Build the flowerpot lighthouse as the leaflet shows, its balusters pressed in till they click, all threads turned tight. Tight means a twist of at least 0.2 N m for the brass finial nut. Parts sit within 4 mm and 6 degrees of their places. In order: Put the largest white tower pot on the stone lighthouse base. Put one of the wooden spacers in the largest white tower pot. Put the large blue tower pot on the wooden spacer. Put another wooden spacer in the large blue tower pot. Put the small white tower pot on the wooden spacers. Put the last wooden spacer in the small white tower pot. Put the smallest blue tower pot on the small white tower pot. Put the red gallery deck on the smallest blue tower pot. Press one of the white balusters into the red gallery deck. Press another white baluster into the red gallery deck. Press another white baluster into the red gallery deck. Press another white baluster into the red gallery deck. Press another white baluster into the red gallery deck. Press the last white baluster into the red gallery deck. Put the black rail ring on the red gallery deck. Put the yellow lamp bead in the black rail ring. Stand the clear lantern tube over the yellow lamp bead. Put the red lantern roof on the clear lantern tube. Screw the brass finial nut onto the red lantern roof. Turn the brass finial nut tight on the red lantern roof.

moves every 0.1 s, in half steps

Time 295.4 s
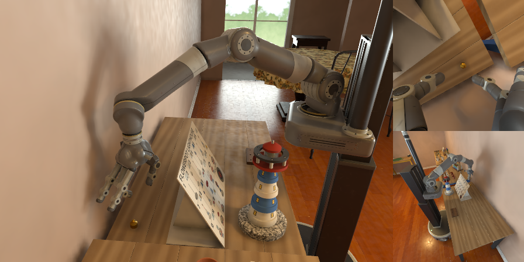C525 R449651447503600499435501424059t500458667i530625657m500540669r470625657e528541487

R474598499501476506500
R478588499500480504500
R481576500500482504500
R485562498500486504500
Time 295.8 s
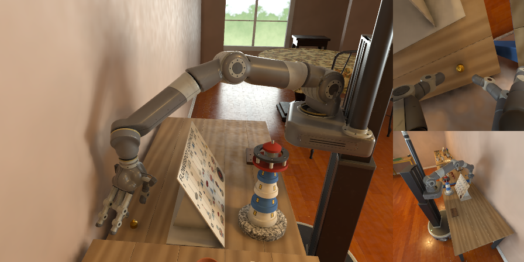C525 R443671447501600501449501414059t500458667i530625657m500540669r470625657e523558485

R492550498499490503500
R496538498
R498526501
R500512500
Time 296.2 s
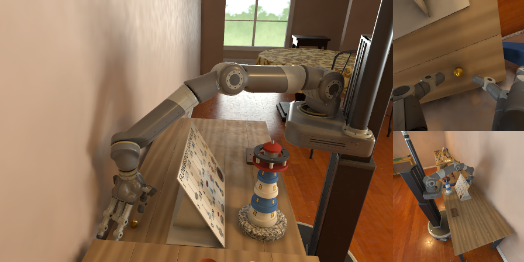C525 R442680447500600501453501412059t500458667i530625657m500540669r470625657e522566484

hold
hold
hold
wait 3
R500502500t500504495m500492491
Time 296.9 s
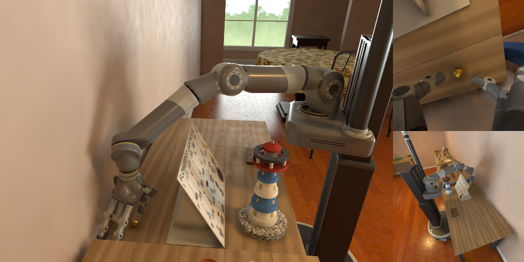C525 R442680447500600500453500412059t500458667i530625657m500540669r470625657e522566484

R498506501t500505493m500490491
R499510503t500504493m500496492
R499512503m500498497
R500512500t500501497m500499499
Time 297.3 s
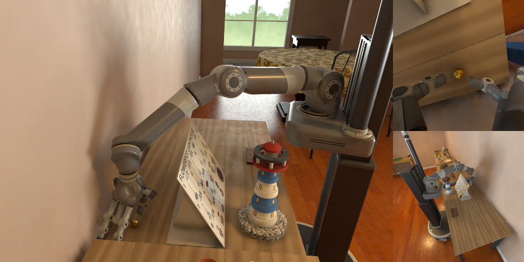C525 R442682447500600500453500412046t500463659i530625657m500533660r470625657e521568484

R500510500m500498500
R500510500t500502499
R500512500t500503500
R500512500t500499502
